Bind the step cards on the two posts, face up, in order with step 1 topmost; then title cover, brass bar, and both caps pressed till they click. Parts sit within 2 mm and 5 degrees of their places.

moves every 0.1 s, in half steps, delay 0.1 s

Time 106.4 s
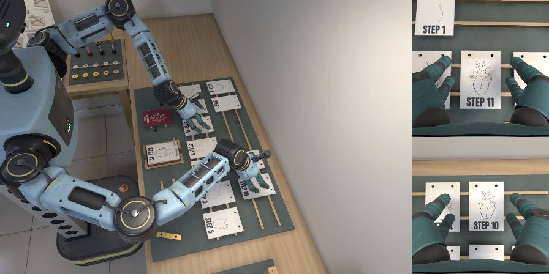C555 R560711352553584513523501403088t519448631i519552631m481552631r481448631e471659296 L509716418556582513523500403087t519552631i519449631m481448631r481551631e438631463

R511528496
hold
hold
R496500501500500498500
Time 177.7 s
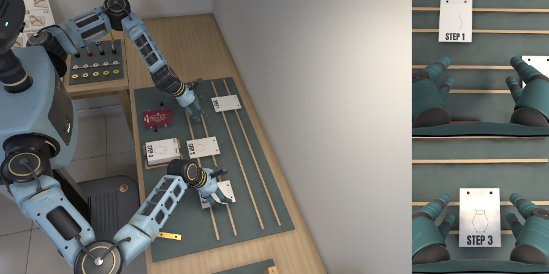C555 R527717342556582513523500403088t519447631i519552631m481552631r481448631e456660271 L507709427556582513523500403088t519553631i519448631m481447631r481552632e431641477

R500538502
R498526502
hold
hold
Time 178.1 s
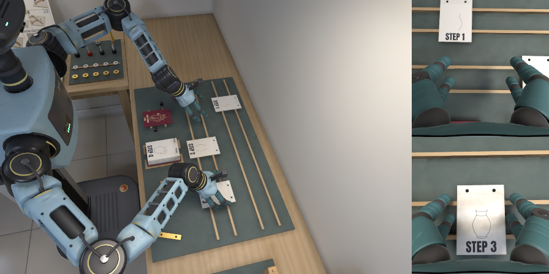C555 R528723343556582513522500403088t519447631i519552631m481552631r481448631e457662272 L507709427556582513523500403088t519553631i519448631m481447631r481552632e431641477

hold
Rt500506500i500495500m500495500r500504500
hold
Rt500506500i500495500r500505500
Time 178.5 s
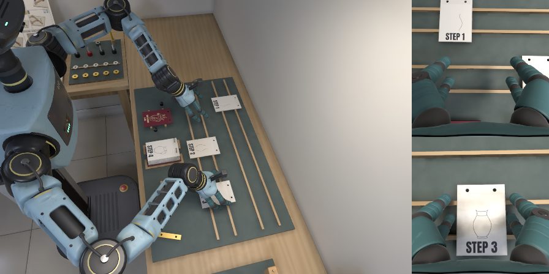C555 R528723343556582513522500403084t519450631i519550631m481552631r481448631e457662272 L507709427556582513523500403088t519553631i519448631m481447631r481552632e431641477

Ri500496500m500494500r500505500
Rr500505500
Rt500502500m500497500r500502500
R498498500t500506500i500493500m500492501r500508501
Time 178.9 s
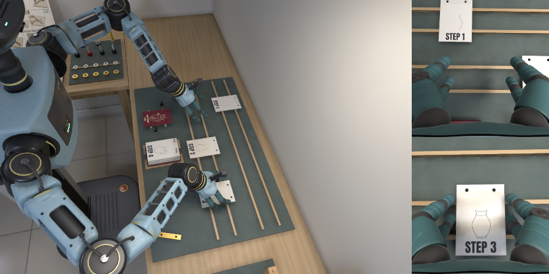C555 R527723343556582513522500403076t519454631i519546631m481550631r481450631e457662272 L507709427556582513523500403088t519553631i519448631m481447631r481552632e431641477

R498482500t500509500i500487500m500486501r500514501
R496460501t500499500i500501500m500495500r500506500
R482434513i500504500m500496500
R462418530m500495500r500505500
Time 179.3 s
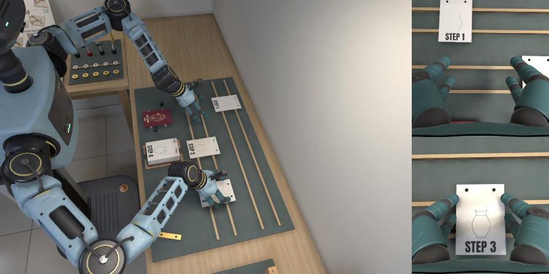C555 R527720343556582513522500402065t519459631i519540631m481548631r481452631e456661272 L507709427555582513523500403088t519553631i519448631m481447631r481552632e431641477

R437422550500500502500r500506500
R417436569499500506500m500493501
R403450581498500510500r500507501e533486534
R398460586496500513500m500492501r500507501
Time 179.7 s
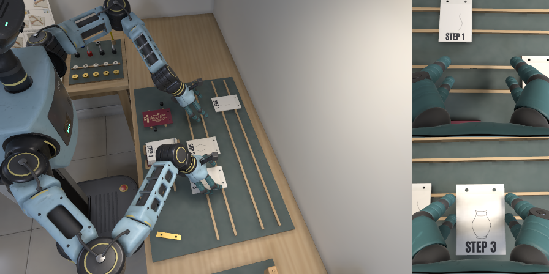C555 R517708351555583513522500403073t519455631i519545631m481548631r481452631e458658272 L507709427556582513523500403088t519553631i519448631m481447631r481552632e431641477

R396470587496500513500r500508501
R393482589495498515500m500491500
R391492589497498516500m500491500r500509500
R391496589497498516500m500490500r500510500
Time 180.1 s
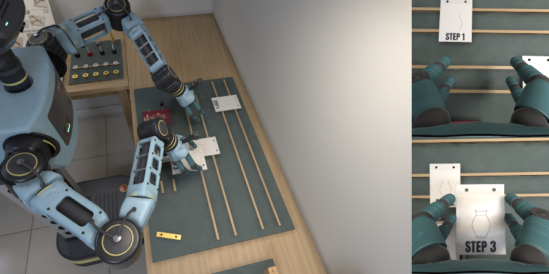C555 R500704366548587511522500403074t519455631i519545631m481548631r481452631e465657282 L507709427555582513523500403088t519553631i519448631m481447631r481552632e431641477

R396498587497500516500m500490500
R400502582497500516500m500489500r500511500
R422512566498500512500
R446522543m500488500r500512500
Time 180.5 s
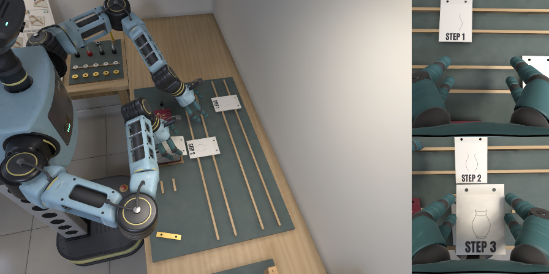C555 R482704380541591510523500403074t519455631i519545631m481548631r481452631e472659297 L507709427555582513523500403088t519553631i519448631m481447631r481552632e431641477

R472520522499500504500
R486512508m500487500r500513500
hold
Rm500486500r500514500
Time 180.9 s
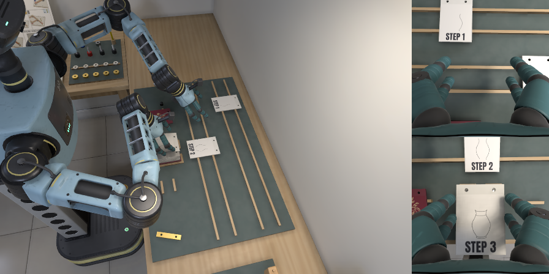C555 R478707384538592509522500403074t519455631i519545631m481548631r481452631e473661305 L507709427556582513523500403088t519553631i519448631m481447631r481552632e431641477

hold
Rm500485500r500515500
hold
Rr500516500
R498498498m500484500
Rr500517500
Rm500483500
Rr500518500
Rm500482500
hold
Rr500519500
R498502500m500481499
R498504498m500480499
R498510498r500520499
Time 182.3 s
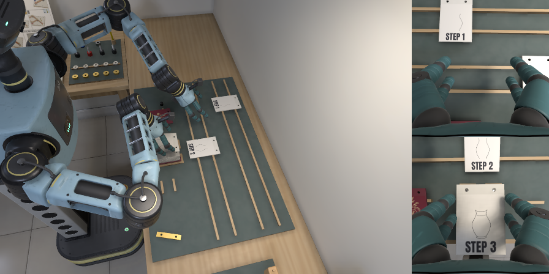C555 R478707384538592509523500403074t519455631i519545631m481548631r481453631e473661305 L507709427556582513523500403088t519553631i519448631m481447631r481552632e431641477

R496518497m500480499
R496530499m500479499r500521499
R498540500
R498542500r500522499
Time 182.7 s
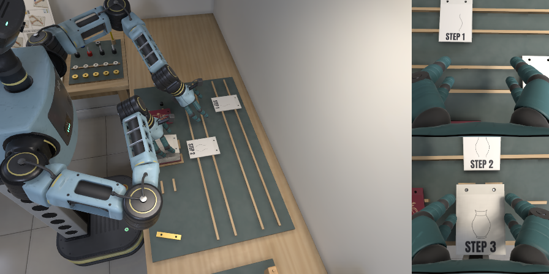C555 R477710384538592509523500403074t519455631i519545631m481547631r481453631e473662304 L507709427556582513523500403088t519553631i519448631m481447631r481552632e431641477

R498538500m500478499
R498528500
Rm500477499r500523499
hold
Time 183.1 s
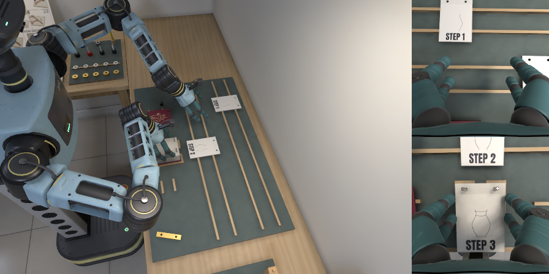C555 R477716384538592509523500403074t519455631i519545631m481547631r481453631e472665304 L507709427556582513523500403088t519553631i519448631m481447631r481552632e431641477

Rr500524499
Rm500476499
Rr500524498
Rm500498500r500502500
Rt500497501i500504501m500501501r500499501
Rt500491501i500510501m500505501r500495501
Rt500485501i500516501m500514501r500486501
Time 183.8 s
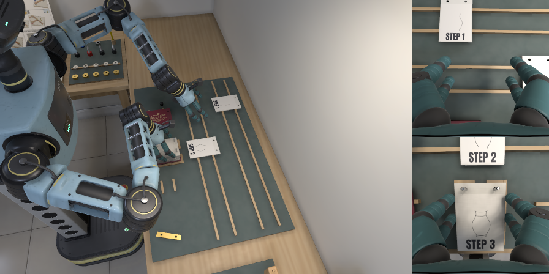C555 R477717384538592509523500403077t519453631i519546632m481549631r481451631e472665304 L507709427556582513523500403088t519553631i519448631m481447631r481552632e431641477

Rt500485500i500514500m500516500r500485500
hold
Rt500493499i500508499m500507499r500493499
hold
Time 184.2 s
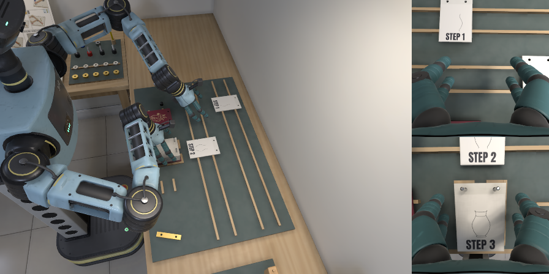C555 R477717384538592509523500403108t519437631i519561632m481564631r481436631e472666304 L507709427556582513523500403088t519553631i519448631m481447631r481552632e431641477

hold
R498474498t500505500i500494500m500494500r500506500 L498486498
R499450494500502502500t500513500i500488500m500488500r500512500 L499474494
R503426472499506506500r500512500 L501462480
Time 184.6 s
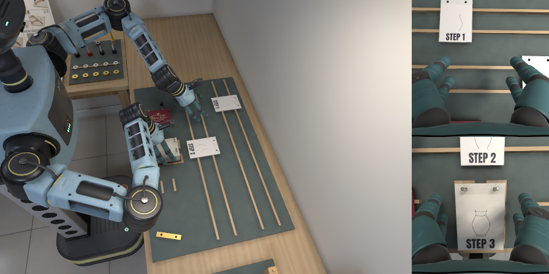C555 R477715384538592509523500403110t519437631i519563632m481563631r481437631e472665304 L507708427556582513523500403088t519553631i519448631m481447631r481552632e431641477

R505422446500512512500t500511500i500490500m500489500r500511500 L506460463
R510442408499514516500t500512499i500490500m500489500r500511500 L513470439
R513472380499516520500t500512494i500490499m500489498r500511497 L515482423e541490440
R514496360499516520500t500512488i500490495m500489493r500511492 L517494412
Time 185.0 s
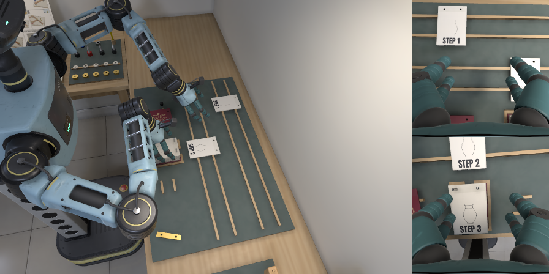C555 R478704374532594507517502401081t519453631i519550632m481549631r481451631e471660297 L509702421555582513523500403088t519553631i519448631m481447631r481552632e433639474

R513510354499518520500t500516483i500490489m500488487r500513486 L518498410
R513516354499518520500t500514485i500483482m500484482r500516483 L518500410
R513522356497518520500t500511489i500485484m500487485r500513486 L517502412
R512528358497516520500t500509494i500488488m500490489r500510490 L517508416
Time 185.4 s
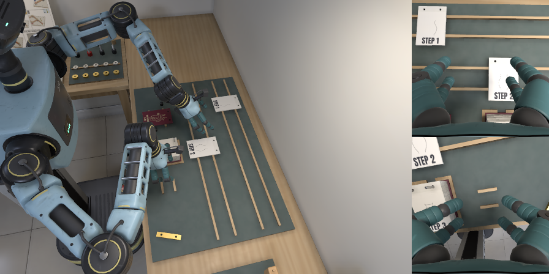C555 R481705350522597504507503400047t519471613i519534620m481533618r481467618e460658275 L512702406555582513523500403088t519553631i519448631m481447631r481552632e440638462

R512532358497516520500t500505498i500492492m500491494r500509494 L515518423
R512534360497516520500t500503499i500492495m500492496r500508496 L511532437
R512534360497518520500t500502499i500500499m500499500r500501500 L508544455
R511536364497518518500t500505498i500497499m500497498r500502498 L504550474
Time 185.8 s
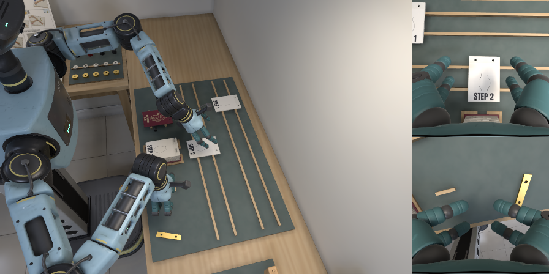C555 R483710329512599502499502400031t519477610i519524610m481524610r481477610e443655259 L515705394555582513523500403088t519553631i519448631m481447631r481552632e445641450

R511540376499516518500t500501500i500498499r500502499 L500552488
R506546408498512514500t500502499i500494497m500494497r500506497 L498544498
R504548444t500500501i500498498m500498499r500502499 L496538499
R500534476i500499500m500499500r500500501 L498522502
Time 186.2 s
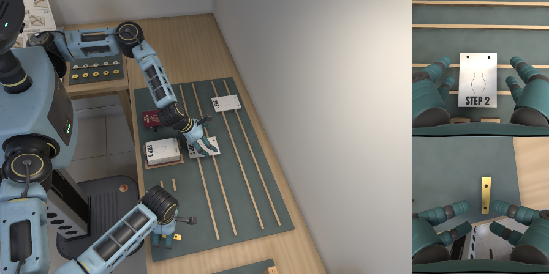C555 R485718307501600501489501401024t519480608i519520608m481520608r481480608e431651253 L515714390555582513523500403088t519553631i519448631m481447631r481552632e446646446

R499518494t500499501m500501501r500499501
hold
hold
hold
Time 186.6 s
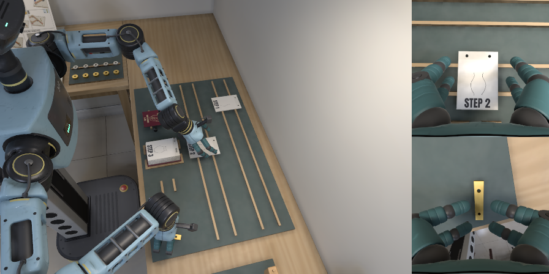C555 R485722305500600500488500401025t519480609i519521609m481520609r481480609e430652253 L515716390556582513523500403088t519553631i519448631m481447631r481552632e447648445

hold
hold
L497498504
R497498504
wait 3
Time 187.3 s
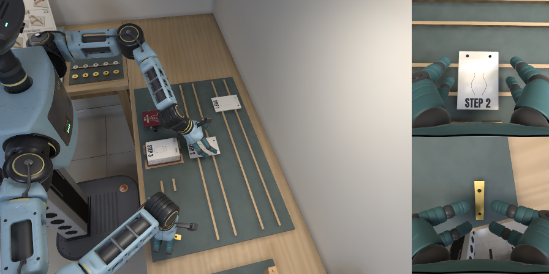C555 R485722305500600500488500401025t519480609i519521609m481520609r481480609e430652253 L515716391556582513523500403088t519553631i519448631m481447631r481552632e446648446

L499516506
L498530510500502500500
L498542510
L499538506
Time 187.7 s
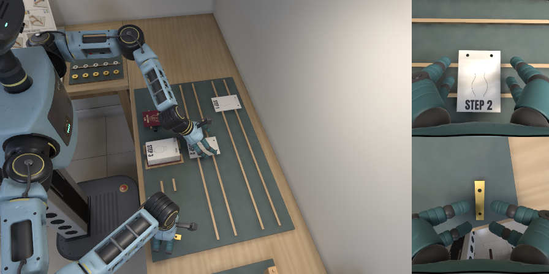C555 R485722305500600500488500401025t519480609i519521609m481520609r481480609e430652253 L516719391555582513523500403088t519553631i519448631m481447631r481552632e446649446

L498528502
hold
hold
hold
